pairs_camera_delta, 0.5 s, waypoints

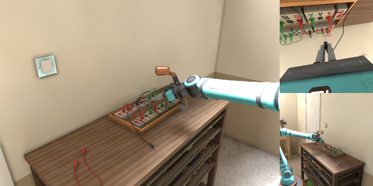R 80 26 1094, -79 26 56, -45 37 -81, 10. Base. Camera 632, -1 -91 -41

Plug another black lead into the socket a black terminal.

position x=-1 y=+1 z=+8 rotation rx=-0.2 ry=+1.0 rz=+0.3 grip=-10 | base forward=+0 left=+0 turn_left=+0.0
